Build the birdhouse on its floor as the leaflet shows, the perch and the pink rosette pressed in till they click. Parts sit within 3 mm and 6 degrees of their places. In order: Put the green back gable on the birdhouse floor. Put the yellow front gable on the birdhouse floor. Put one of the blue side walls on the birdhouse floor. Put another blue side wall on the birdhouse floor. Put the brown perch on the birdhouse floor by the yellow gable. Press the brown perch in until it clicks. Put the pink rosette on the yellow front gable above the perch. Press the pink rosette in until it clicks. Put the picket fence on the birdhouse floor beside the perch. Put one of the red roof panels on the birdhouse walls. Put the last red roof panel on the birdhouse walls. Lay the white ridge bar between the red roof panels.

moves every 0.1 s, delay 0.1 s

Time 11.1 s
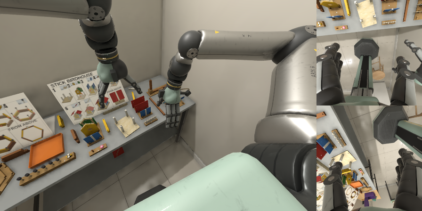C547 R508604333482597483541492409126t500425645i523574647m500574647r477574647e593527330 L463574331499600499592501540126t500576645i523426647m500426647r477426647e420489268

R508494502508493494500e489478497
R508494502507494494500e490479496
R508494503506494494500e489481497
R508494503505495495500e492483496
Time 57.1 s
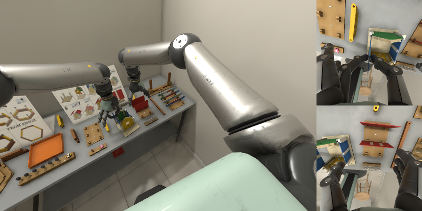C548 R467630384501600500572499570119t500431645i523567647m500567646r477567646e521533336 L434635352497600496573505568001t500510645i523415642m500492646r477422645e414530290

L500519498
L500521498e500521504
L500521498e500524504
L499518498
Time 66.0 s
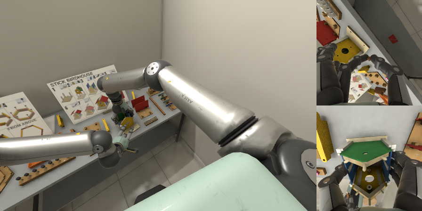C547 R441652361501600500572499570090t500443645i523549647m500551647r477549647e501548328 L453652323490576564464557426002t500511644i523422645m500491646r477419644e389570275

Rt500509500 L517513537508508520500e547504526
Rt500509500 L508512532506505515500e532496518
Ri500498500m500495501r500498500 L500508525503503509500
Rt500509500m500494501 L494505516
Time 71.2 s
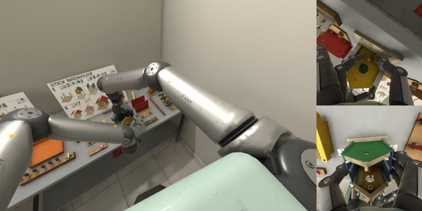C547 R441652361501600500572499570089t500446645i523551646m500552646r477551647e501549328 L455660347478559577434549443022t500520645i523402634m500481646r477399631e411563290

Li500497497
Li500497497
Rt500531498m500472498 L503498497500500499500i500497498
Ri500489501 L507498492499499499500
L510498490499499499500i500496497
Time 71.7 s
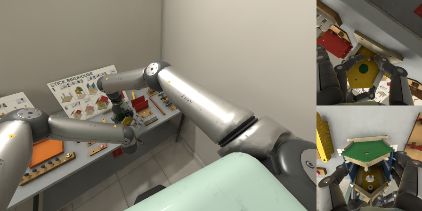C547 R441652361501600500572499570089t500445645i523551646m500552646r477551647e501549328 L455659347478560577434549443022t500520645i523401632m500481646r477398630e411564290

Rt500532498m500471498 L511497490498498498500e502511499
L512495495i500499499
L513493502
Ri500488500r500489499 L508493508
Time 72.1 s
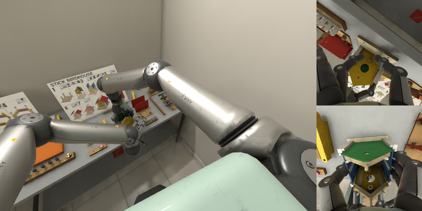C547 R441652361501600500572499570088t500446645i523551647m500552646r477551647e501549328 L460658344478562575437549440022t500520645i523398630m500481646r477398630e412569289

Rm500470497 L501495508i500498498
L496497507
Rm500469497 L494499506
Rr500488500 L494499506
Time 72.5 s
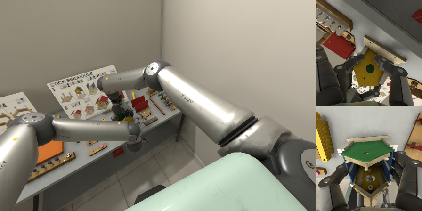C547 R441652361501600500572499570088t500446645i523551647m500552646r477551646e501549328 L461657347478562575437549440022t500520645i523399631m500481646r477398630e413567290

Rt500533497 L493498507
L492498508
Rm500468497 L491498508t500502501
L491498507t500503501
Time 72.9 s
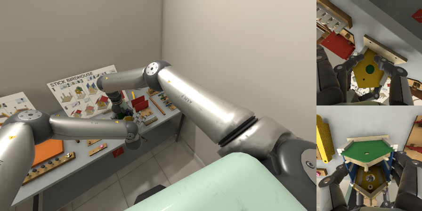C547 R440652362500600501572499569088t500446645i523551647m500552646r477551646e501548328 L459657349478563575437549440020t500519644i523399631m500481646r477398630e412565290

hold
Rm500467497r500488501 Lt500504502
Lt500505502
hold
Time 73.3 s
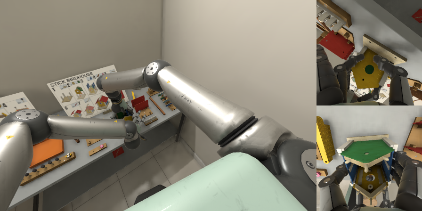C547 R440651363500600501572499569088t500446645i523551647m500552646r477551647e501548328 L458657349478563574437549440020t500519644i523399631m500481646r477398630e411565290

Ri500487500 L496498504t500506502
Rm500466496 L500498500t500506503e504496503
L503499495t500506503
Rt500534497 L506500489
L504502486
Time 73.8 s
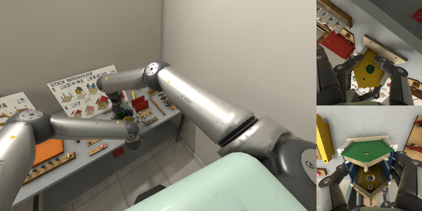C547 R441652362501600501572499570088t500445645i523550647m500552646r477550647e501548327 L460657348478562575437549440023t500522645i523399631m500481646r477398630e412566290

Rm500466496 L499505485
Rm500465496 L494505490t500498499
Rr500487500 L492503498t500497498
L492500505
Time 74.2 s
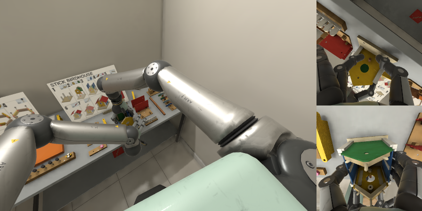C547 R441652361501600500572499570088t500445645i523550647m500552646r477551647e501549328 L458659344478562575437549440025t500524646i523399631m500481646r477398630e411569289

L492499508t500498499
Rm500464496 L493499507
L494499505
L496498503e500491502
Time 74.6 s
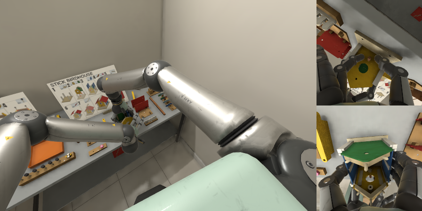C547 R441652361501600500572499570088t500445645i523550647m500551646r477550647e501549327 L455659347477562575437549440023t500521645i523399631m500481646r477398630e410565289

L499499501e503494502
R501499499500500501500t500535496
hold
Rm500463495
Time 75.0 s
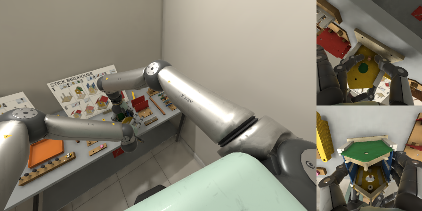C547 R441652361501600500572499570088t500445645i523550647m500551646r477550647e501548328 L454659348478562575437549440023t500521645i523399631m500481646r477398630e410563289

Lt500499500i500498498m500501500
Lt500495500m500505500
hold
Rt500536496 Lt500495500m500505500
Rm500462495 Lt500495500m500505500
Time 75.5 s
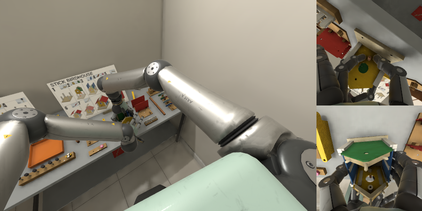C547 R441652361501600500572499570088t500445645i523550647m500551646r477550647e501548328 L454659348478562575437549440015t500518645i523400631m500485647r477398630e410563290

Lt500495500m500505500
Lt500495500m500505500
Lt500495500m500505500
Rt500536496 Lt500499500m500501500
Rt500536495 Lt500497498i500498498m500506497r500501501
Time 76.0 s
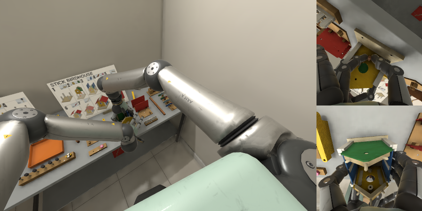C547 R441652361501600500572499570088t500445645i523550647m500551646r477550647e501548328 L454659348478562575437549440005t500512645i523400632m500490647r477398630e410563290

Rm500461495 Lt500494497i500501501m500511495r500504504
Rt500537495 Lt500492496i500505504m500513493r500506505
Rm500461494 Li500507505m500512495r500507505
L502499498t500492497i500507505m500512495r500506505
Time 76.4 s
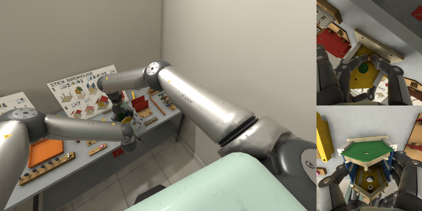C547 R441652361501600500572499570088t500445645i523550647m500551646r477550647e501548328 L454659348478562575437549440003t500512644i523403634m500491646r477402633e410563289

Rt500537495m500460494 L503499496i500507505r500507505
L504499495t500495498i500507504m500508496r500507504
R501499499 L504499495t500496498m500507497r500505503
Lt500495498i500504502m500509496r500505503
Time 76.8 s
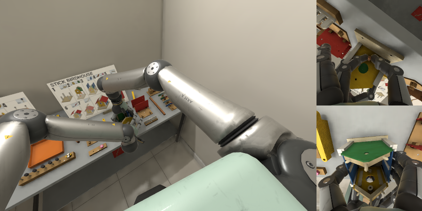C547 R441652361501600500572499570088t500446645i523550647m500551646r477550647e502548328 L455659347477562575437549440003t500512645i523412640m500491646r477411639e410564289

Rt500537494r500487499 Lt500494498i500505503m500510496r500507504
Lt500493497i500506503m500511495
Lt500492497m500512495r500505503
Rm500459494r500487500 Lt500494497i500502501m500509496r500502501
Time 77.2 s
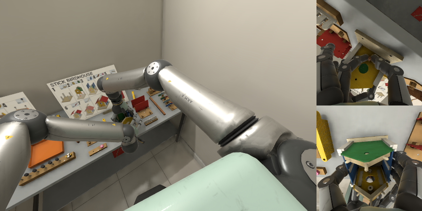C547 R441652361501600500572499570088t500446644i523550647m500551646r477550646e502548328 L455659347477562575437549440003t500512645i523419644m500491646r477418643e410564289

L501499499t500498499i500498499m500503499r500499499
Rt500537495m500459493 L499499500t500501500i500497499m500499500r500498499
L498499501
L498499501t500501500m500499500r500498499
L500499499t500501500m500499500
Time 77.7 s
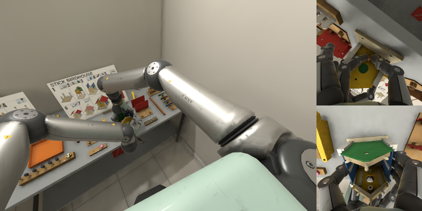C547 R441652361501600500572500570088t500445644i523550647m500551646r477550646e502548328 L455659347478562575437549440006t500513645i523417643m500490647r477417643e410564289

Rt500536496m500458493 L503499496t500504500m500497500
L508498490500500499500t500507500i500494496m500493500r500494496
L510497483499499498500t500510500i500489493m500490500r500488492e499510498
Rr500487501 L506494473498497493500t500512500i500485490m500488500r500487491e489511491
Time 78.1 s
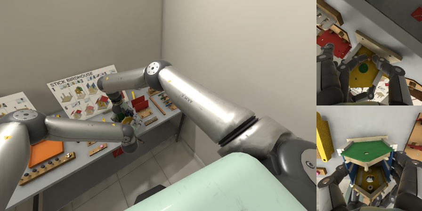C547 R441652361501600500572500570088t500445644i523550647m500551646r477550646e502548328 L456659346478562575437550440012t500516645i523416642m500487647r477415642e409565289

Rt500535496i500488499 L500490464496494488500t500512500i500488491m500488500r500489492e475512485
Rt500535497 L492486458494492484500t500513500i500492493m500488500r500492494e464507478
L487483456493491481500t500509500m500491500r500495496e456498473
Rm500458493 L482484461492489479500e449489466
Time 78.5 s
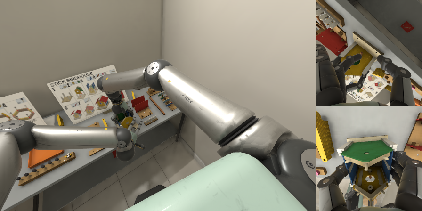C547 R441652361501600500572500570088t500445644i523550646m500551646r477550647e502548328 L456655332483570570450555433039t500529645i523402633m500473647r477401632e400570283

Rt500535497m500458493 L480486470492489477500r500499499e444483454
Ri500488500 L478490482491488476500r500499499e443486445
L475493493491488474500i500496497e449490437
Ri500489500r500488500 L473494500491488473500
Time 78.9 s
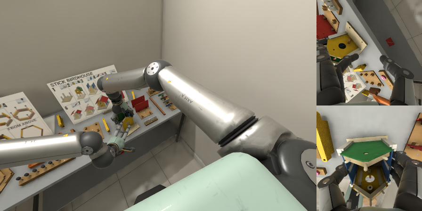C547 R441652361501600500572499570088t500445644i523550646m500551647r477550647e502549328 L447650319497581559482557420049t500534645i523403634m500468647r477398630e378565265

Rt500535497 L472494502491489473500
L472495501491489473500i500496496
L472495501491488473500
Rr500489500 L471495501491488473500i500496497
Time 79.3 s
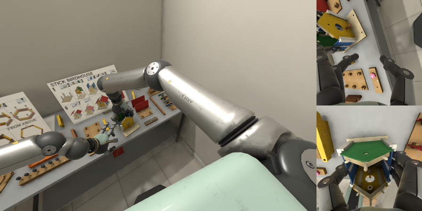C547 R441652361501600500572499570088t500445644i523550646m500551647r477550647e502548328 L436648318521585548518545413050t500535645i523400632m500467647r477398629e363562240

Rt500534498 L472496501491488474500i500498498
L472497500492488474500i500496497
L474497500492489475500i500498498
Ri500490501 L480498499493491480500i500499499
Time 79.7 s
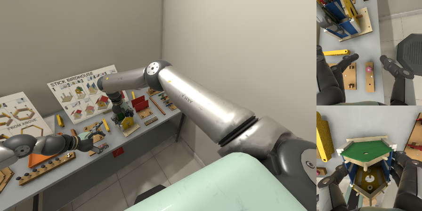C547 R441652361501600500572499570088t500444644i523549646m500550647r477549647e502548328 L424647319545578543547521414050t500535645i523398630m500467647r477398629e359562224

L487498500496494487500
Rr500490500 L494498500498497494500i500498498
L499499499499499498500
Ri500491500m500459493
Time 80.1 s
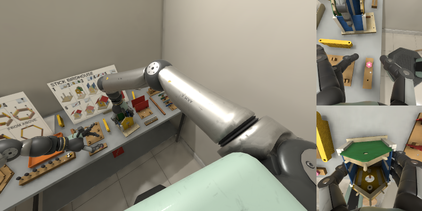C547 R441652361501600500572499570088t500444644i523549647m500550647r477549647e502548328 L417646319556571543558503418050t500535645i523399631m500467647r477398629e359563220

hold
Rr500491500
hold
Rt500535497i500492499 L502499501
Rm500460493
hold
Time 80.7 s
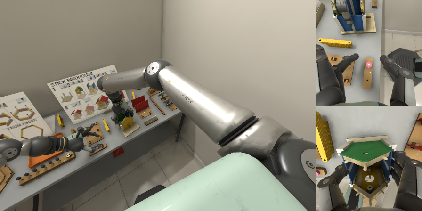C547 R441652361501600500572499570088t500444644i523549647m500550647r477549647e502548328 L418646319557570543558503419050t500535645i523399631m500467647r477398629e359564220

hold
Rr500492500 Lt500502501m500497501
Lt500512503m500488502
Ri500493500 Lt500523504m500473503
Lt500533501m500465500
